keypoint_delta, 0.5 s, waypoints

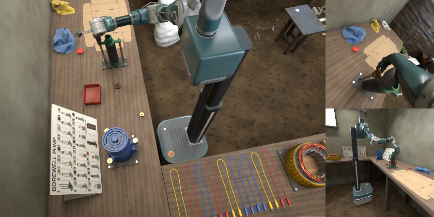R -345 1009 917, 1 100 0, -38 1 92, 15, tips 13 33 124, 23 65 125, 5 61 125, -10 42 56, -22 42 51. Base. Camera 2036, 2 90 43, 100 -3 0

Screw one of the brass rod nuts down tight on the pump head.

R494498500492501513503500487t507529487i499489497m500488494r500500500l501499501 B500500499
